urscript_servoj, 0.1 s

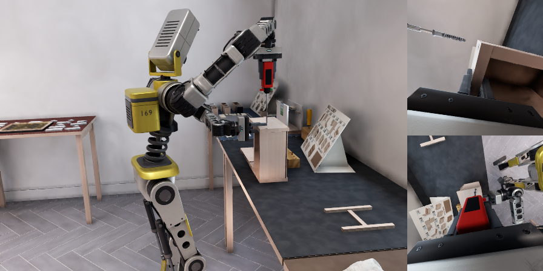R joints 138 26 -111 76 -50 102 152, 445 -142 1280, 0 0 -100, -96 27 0, 42. L joints 60 12 -98 110 -33 -83 2, 467 -82 1044, 96 -30 0, 0 0 -100, 16. Torso joints 464. Base. Camera -363 -1479 1432, 35 90 -25, 93 -36 -3
servoj([2.3999, 0.4495, -1.9438, 1.3334, -0.8708, 1.7797, 2.6553]) # right
rq_move(158) # right
servoj([1.0407, 0.2095, -1.7048, 1.9114, -0.5783, -1.4503, 0.0432]) # left
rq_move(218) # left
set_torso([0.464])
set_base([0.000, 0.000, 0.0000])

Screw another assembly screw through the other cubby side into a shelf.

servoj([2.3975, 0.4472, -1.9422, 1.3295, -0.8645, 1.7763, 2.6652]) # right
rq_move(181) # right
servoj([1.0417, 0.2093, -1.7041, 1.9126, -0.5737, -1.4514, 0.0388]) # left
rq_move(255) # left
set_base([0.000, 0.000, 0.0002])
